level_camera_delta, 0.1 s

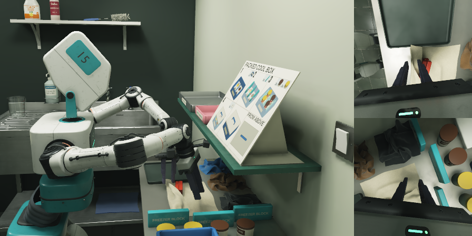R 94 591 1192, 30 95 4, -33 14 -93, 38. L -29 630 1393, 0 100 0, 97 0 26, 31. Base. Camera 673, 0 24 97, 100 -1 0

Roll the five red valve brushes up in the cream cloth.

R510505503495488496500 L500503500500500500500
